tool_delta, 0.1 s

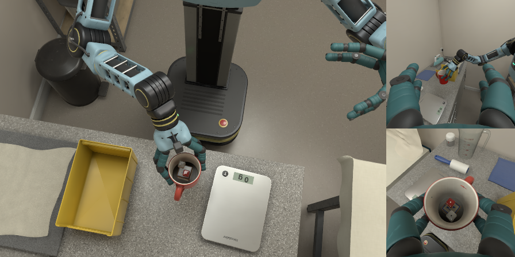R -24 863 167, 28 72 -64, -92 0 -40, 68, tips 19 -41 131, 19 43 131, -19 42 131, -19 -40 131. L 294 625 294, -98 7 -19, -18 5 98, 112, tips 19 66 131, 19 -66 131, -19 -66 131, -19 66 131. Camera 1057, 0 95 30, 100 0 0

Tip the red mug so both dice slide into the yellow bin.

R501500499500500500485t500522496i500467494m500466493r500532493 L500500500500500500500
